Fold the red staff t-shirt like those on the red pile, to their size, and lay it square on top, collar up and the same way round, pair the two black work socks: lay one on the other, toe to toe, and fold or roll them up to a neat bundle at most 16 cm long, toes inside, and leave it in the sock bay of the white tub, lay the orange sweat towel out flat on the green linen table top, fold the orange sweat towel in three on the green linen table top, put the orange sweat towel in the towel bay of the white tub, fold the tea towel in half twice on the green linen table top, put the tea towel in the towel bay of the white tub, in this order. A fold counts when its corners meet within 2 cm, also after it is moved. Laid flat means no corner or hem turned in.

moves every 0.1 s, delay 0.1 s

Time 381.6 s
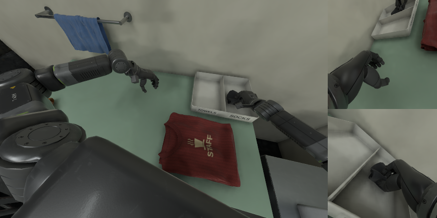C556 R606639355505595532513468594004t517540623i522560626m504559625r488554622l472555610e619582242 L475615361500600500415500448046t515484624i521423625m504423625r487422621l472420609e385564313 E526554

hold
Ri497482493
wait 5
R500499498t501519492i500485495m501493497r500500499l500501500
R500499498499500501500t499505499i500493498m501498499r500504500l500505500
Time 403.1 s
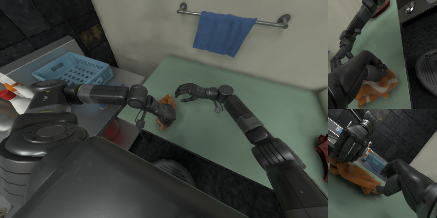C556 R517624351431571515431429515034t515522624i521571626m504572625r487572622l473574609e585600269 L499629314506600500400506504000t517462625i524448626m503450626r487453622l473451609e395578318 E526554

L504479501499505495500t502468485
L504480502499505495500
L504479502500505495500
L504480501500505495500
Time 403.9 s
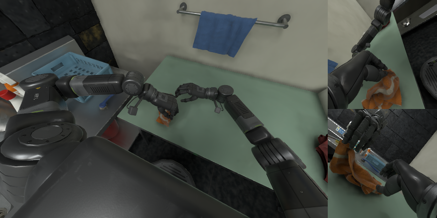C556 R517624351431571515431429515034t515522624i521571626m504572625r487572622l473574609e585600269 L502613316519598497403519517000t517461625i524447626m503449626r487453622l473451609e393572319 E526554

L503482501500504496500
L502487500500503497500
L502491500500502498500
hold
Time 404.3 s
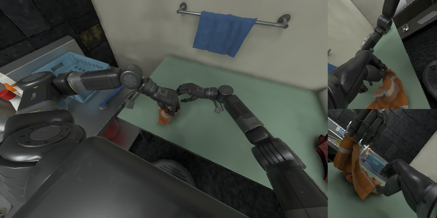C556 R517624351431571515431429515034t515522624i521571626m504572625r487572622l473574609e585600269 L503607317524597495406525522000t517461625i524447626m503450626r487453622l473451609e393571319 E526554

hold
hold
hold
hold
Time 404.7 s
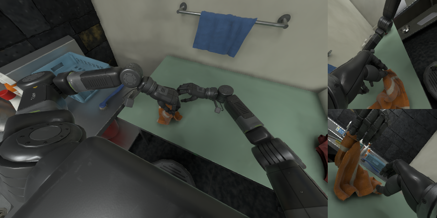C556 R517624351431571515431429515034t515522624i521571626m504572625r487572622l473574609e585600269 L504606317525597494406526522000t517461625i524447626m503450626r487453622l473451609e393571319 E526554

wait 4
R503499496500500499500
R506499492499501498500e512498494
R511499486499502496500e521497487
R516500481498503494500
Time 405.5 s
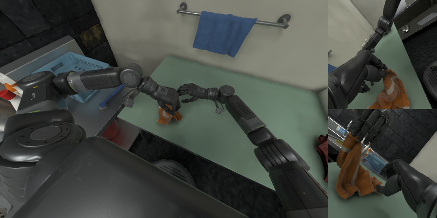C556 R518624349432572515430431516034t515522624i521571626m504572625r487572622l473574609e587600268 L504606317525597494406526522000t517461625i524447626m503450626r487453622l473451609e393571319 E526554

R517502477498503492500
R515504475498504492500
R510505476498504492500
R505506477497504492500l500499500
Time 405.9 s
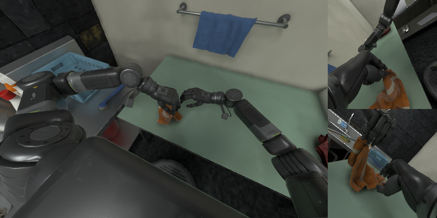C556 R524625341441579516424439521034t515522624i521571626m504572625r487572622l473574609e597598260 L504606317525597494406526522000t517461625i524447626m503450626r487453622l473451609e393571319 E526554

R498507480497503491500m500499500
R494509481497504491500
R490512481497504491500e513488495
R488515480497505491500i500499500r500499500
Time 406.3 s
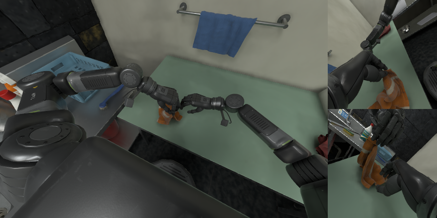C556 R524629333451586516419449528034t515522624i521571626m504571625r487572622l473573609e604596255 L504606317525597494406526522000t517461625i524447626m503450626r487453622l473451609e393571319 E526554

R488517482497505491500t500501500
R489519485497504492500
R490520490498503495500
R491519495
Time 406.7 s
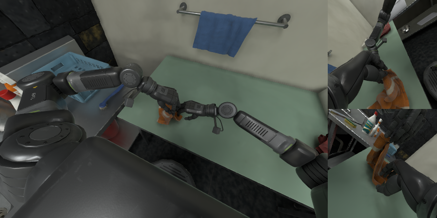C556 R520637327462592515415460535032t515523624i521570626m504571625r488571622l473573609e607592255 L504606317525597494406526522000t517461625i524447626m503450626r487453622l473451609e393571319 E526554

R494515497500500499500
R497510498
hold
R500501499
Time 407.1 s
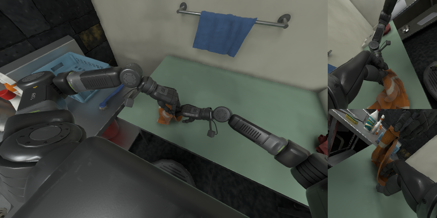C556 R518642326464592515415461535032t515523624i521570626m504571625r488571622l473573609e606594255 L504606317525597494406526522000t517461625i524447626m503450626r487453622l473451609e393571319 E526554

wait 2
R499500500t500501500i500498500r500498500l500498500
R498501501500500499500t501506499i500495499m500498500r500496500l500496500
R497501502t501516497i500491498m500496499
R497501502499500498500t501517496i500490498m500495499r500495500l500494500
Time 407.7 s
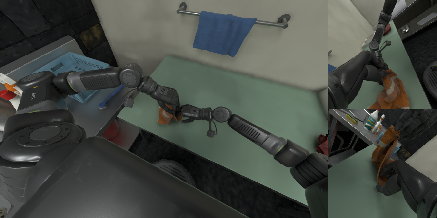C556 R517642327464592515415462535028t515526624i521568625m504570625r488569622l472571609e605594256 L504606317525597494406526522000t517461625i524447626m503450626r487453622l473451609e393571319 E526554

R498500502t502520493i500489497m500493498r500495500l500494500
R499500502499500498500t502518493i500489497m500492498r500494500l500494500
R499500502499500498500i500491497m500493498r500495500l500496500
R499500502499500497500t501510496i499490497m500495499r500496500l500496500
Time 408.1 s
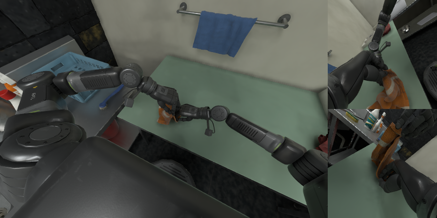C556 R516643328467593513414464536000t517546619i521558623m504562623r488563622l472564609e604593258 L504606317525597494406526522000t517461625i524447626m503450626r487453622l473451609e393571319 E526554

R499500502499500497500t501508497i499491497m500496500r500496500l500496500
R499500502499500497500t501508497i499490497m500497500r500496500
R499500502t502509497i499488496m500496500r500496500l500497500
R499500502499500497500l500497500
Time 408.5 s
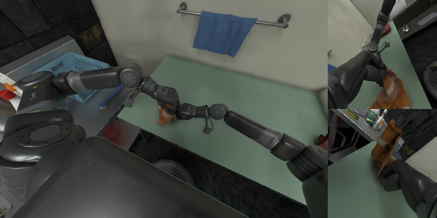C556 R516643329470595512413468536000t515550618i521556624m504557623r487557622l472559609e603591260 L504606317525597494406526522000t517461625i524447626m503450626r487453622l473451609e393571319 E526554

R500500501499500497500t503510495i499487495m500496499r500497500l500497500
R500500501499500497500t503511495i500486495m500496499l500497500e499491508
R500500501499500497500r500498500e499492507
Ri499485495r500498500
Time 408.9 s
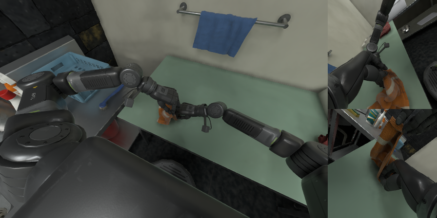C556 R516644330474596510411472537000t515551618i521556624m504554623r487554622l472556610e602589263 L504606317525597494406526522000t517461625i524447626m503450626r487453622l473451609e393571319 E526554

R500500500t503512494i498485494m501496498l501498500
R500500500500500499500m501496499r500498500
Rt503513494
Ri498485494m500496499
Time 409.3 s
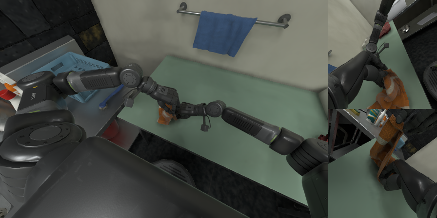C556 R515644330476597510411474537000t515551619i522555625m504553623r487552622l473553610e602588264 L504606317525597494406526522000t517461625i524447626m503450626r487453622l473451609e393571319 E526554

Rl500499500
R501499499t503514493r500499499
Ri499483493m500495498
Rr500499500l500499500
Rr500499500
hold
Rt504515493
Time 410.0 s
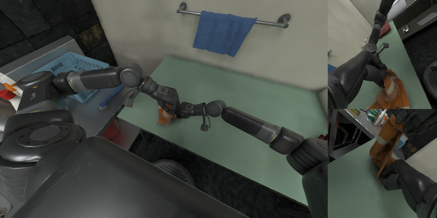C556 R515644330476597510411474537000t514551619i519556626m503552624r487550622l473551610e602587264 L504606317525597494406526522000t517461625i524447626m503450626r487453622l473451609e393571319 E526554

hold
R501499499r500499500
R501497500t504515492i501481492l500499500
R503494500m501495497
R504491501r500499500
R505488500i495492497m501494498
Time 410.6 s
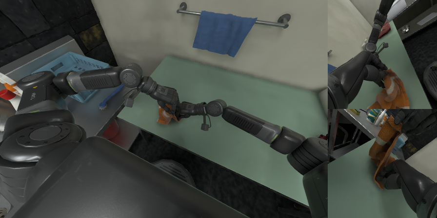C556 R516643330476597510411474537000t515554618i525547623m504552624r487549622l472551610e602587264 L504606317525597494406526522000t517461625i524447626m503450626r487453622l473451609e393571319 E526554

R505487501t503510495
R505488500t503510495i496493497
R503491500t503511495i497490495r500499500l500499500
R502494500t504511494m501494497
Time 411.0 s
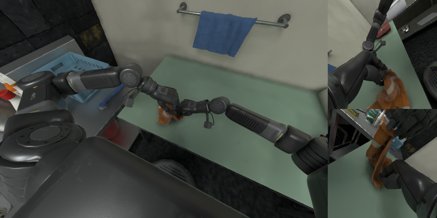C556 R518638331476597510411474537000t514556618i522548624m504552625r487548622l473550610e604585264 L504606317525597494406526522000t517461625i524447626m503450626r487453622l473451609e393571319 E526554

Rr500503500l500503500
Rt503506497i498492496m501495497
Rt501498500i500496499m500497499
Rt500490503i501501501m500499500
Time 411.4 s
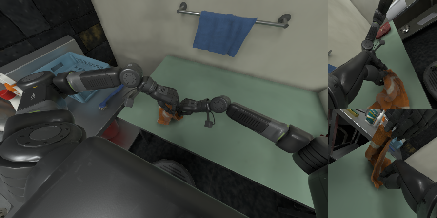C556 R518638331476597510411474537000t514556618i521548624m504553625r487551622l472553610e604584264 L504606317525597494406526522000t517461625i524447626m503450626r487453622l473451609e393571319 E526554

R501498498t500487504i501502502m500500501
R502497498501502501500t499488503i502503501
R504496497501504502500t499487503i501505501m500503500r500502500l500502500
R505496496501505502500t498483504i502509503m500506501r500506500l500505500
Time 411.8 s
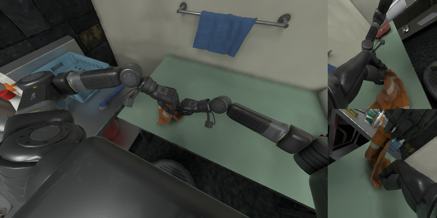C556 R518637331476596511411473538000t514553617i523547624m503551625r487551622l472553610e604584264 L504606317525597494406526522000t517461625i524447626m503450626r487453622l473451609e393571319 E526554

R506496495501505503500t497480504i502511504m499507501r500507500l499509500
R505497496502505503500t497480504i503513503m499508501r500507500l500505499
R504498496502506503500t498483503i501511502m500508501r500507500l500506500
R503499497502506503500t500494501m501505500r500504500
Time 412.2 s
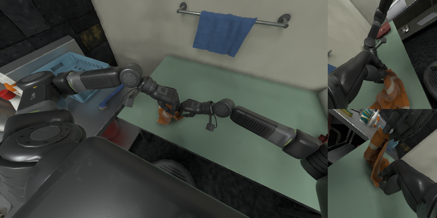C556 R520636330473595514415470544008t511535621i525557628m503558625r487559622l472561609e607584260 L504606317525597494406526522000t517461625i524447626m503450626r487453622l473451609e393571319 E526554

R502499497501506503500t501495502i499506500m501506501r500505500l500506500
R502500496502507503500t502497502i499501499r500503500l500503500
R499501494503509504500t502497501i499504499m500504500r500504500l500504500
R498503491504511506500t502499501i499503499m500502500r500502500l500502500
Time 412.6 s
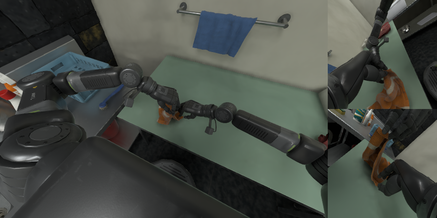C556 R520636329471594519421465550017t513529623i523557627m504564626r487565622l472566609e609585257 L504606317525597494406526522000t517461625i524447626m503450626r487453622l473451609e393571319 E526554

R496504489505512506500t501497501i499505498m500503500r500503500l500503500
R495506488505513506500t501498501i499508499
R495508489505513506500t501498501i499508500r500502500l500502500
R495509491505512505500t501500501i499504500
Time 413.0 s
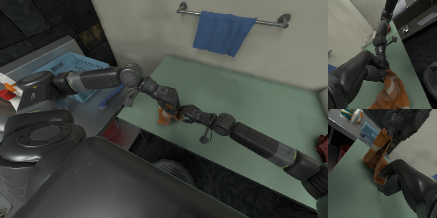C556 R518638326467590529433456560026t514526624i522565626m504568626r487568622l472570609e610594248 L504606317525597494406526522000t517461625i524447626m503450626r487453622l473451609e393571319 E526554

R494510494505511504500
R493509497504508503500t500502500i500498499m500499499r500498500l500499500
R491506502
R491502505502502501500m500498500l501498500
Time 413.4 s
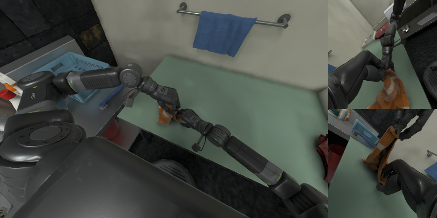C556 R516642324467586538443450565025t515527624i521566625m504567625r487568622l472570609e602610236 L504606317525597494406526522000t517461625i524447626m503450626r487453622l473451609e393571319 E526554

R492500506t500501500
R495500504t501500500m501500500r500499500
Rt501504500i500498500m500499500r500494500l500494500
Rt501508498i500495499m500498499
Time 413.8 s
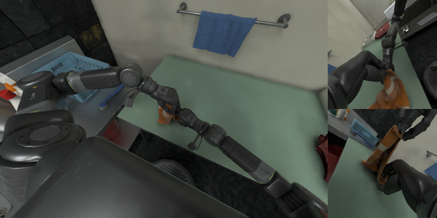C556 R513642326467586539444449565023t515528624i521566625m504566625r487566622l473568609e599614237 L504606317525597494406526522000t517461625i524447626m503450626r487453622l473451609e393571319 E526554

Ri500496499
Rt500503500r500497500l500498500
Rt499493502i500504501m500501501r500505500l500506500
Rm500502501l500506500
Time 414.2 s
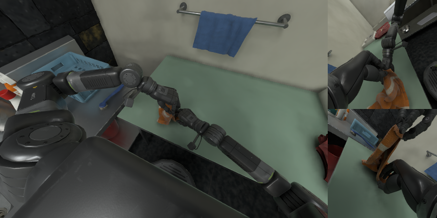C556 R513642326467586540444449565013t516535623i521562624m504564624r487560622l473562609e598614237 L504606317525597494406526522000t517461625i524447626m503450626r487453622l473451609e393571319 E526554

hold
Rt500498500
hold
R501500500500499500500t501500500i500499500m500498500r500499500l500499500
R500501501500497500500t500501500
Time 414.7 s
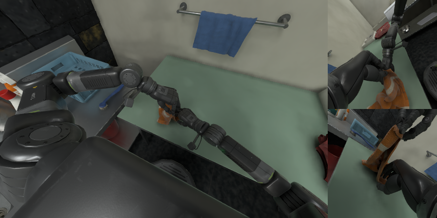C556 R513642326467586540444448565022t515529624i521566625m504566625r487566622l472568609e598614237 L504606317525597494406526522000t517461625i524447626m503450626r487453622l473451609e393571319 E526554

R499501503500496500500t500502500i500497500m500497500r500498500l500497500
R498502503500495500500t500504499m500499499r500494500l500494500
R499502504500494501500t501510498i500494499m500497499r500494500l500494500
R500501503500494501500t502517494i499491497m500495498r500495500
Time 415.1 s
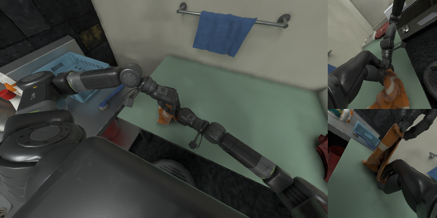C556 R512642327465586538441449563017t515532624i521563625m504563625r487563622l472565609e600610241 L504606317525597494406526522000t517461625i524447626m503450626r487453622l473451609e393571319 E526554

R501500504500495500500t502521492i499489496m500494498l500498500
R500500502500495500500t501517493i499491496m501494498r500498500l500498500
R501500503500495500500t502516493i500490497l500498500
R501499502500494500500t502517492i500488496m500497499r500498500l500498500
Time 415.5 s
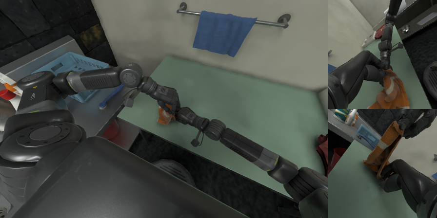C556 R512643329462586535437448558000t516543621i520559624m504557623r487558622l472560609e603604247 L504606317525597494406526522000t517461625i524447626m503450626r487453622l473451609e393571319 E526554

R501499502500495500500t502517492m500497499l500498500
R501499502500496500500t502518492i499487495m500496499r500498500
R501500501500496500500i499486495l500498500
R501499501500496500500t502518492m500495499r500498500
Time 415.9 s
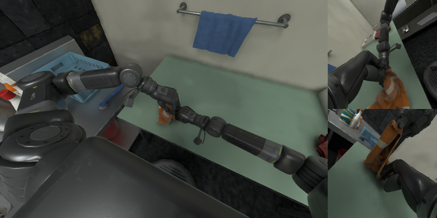C556 R512643330460586533433448553000t516544621i521559625m504556623r487556622l472558609e606595253 L504606317525597494406526522000t517461625i524447626m503450626r487453622l473451609e393571319 E526554

R501499501500497500500i499485495
R500499501500497500500t502519491i499484494l500499500
R501499500500497500500m500494498r500499500l500498500
R501499500r500499500
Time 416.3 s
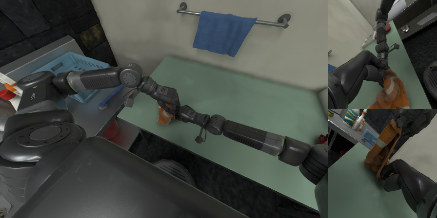C556 R512643330459586531431448551000t516545621i522559625m504556624r487554622l472556609e607587259 L504606317525597494406526522000t517461625i524447626m503450626r487453622l473451609e393571319 E526554

Rt503519491i498484494
Rr500499500
Rr500499500
Rt503520491i498483494m501494498r500499500l501499500
hold
Rt503520490m501493497r500499500
Rt503521490i499482493m500492497r500498500l500499500
hold
Rl500499500
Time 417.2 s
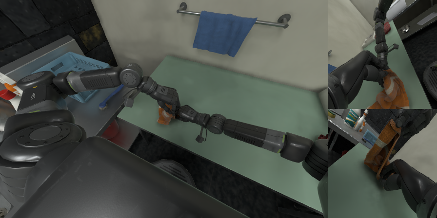C556 R512643330458586530430448550000t515545622i522558626m504555625r487551622l473553609e607583262 L504606317525597494406526522000t517461625i524447626m503450626r487453622l473451609e393571319 E526554

Rt503522489i498482493r500499500l500499500
Rl500499500
R501497500l500499500
R503494502m501492496
R505490505
R506485509
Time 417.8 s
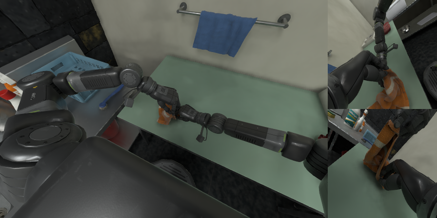C556 R513642331458586530430448550000t515546622i524556626m503555625r487550622l473552609e607582262 L504606317525597494406526522000t517461625i524447626m503450626r487453622l473451609e393571319 E526554

R507482512
R508481515500499500500
R509483516
R511483518500498500500
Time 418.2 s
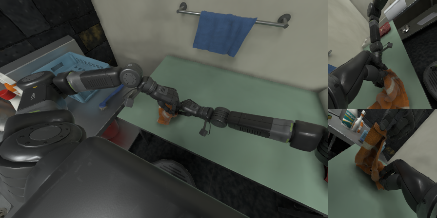C556 R515636336458586530430448549000t515546622i524556626m503555625r487550622l473552609e606572267 L504606317525597494406526522000t517461625i524447626m503450626r487453622l473451609e393571319 E526554

R511483517
R511482517
R509483515500499500500
R508482513
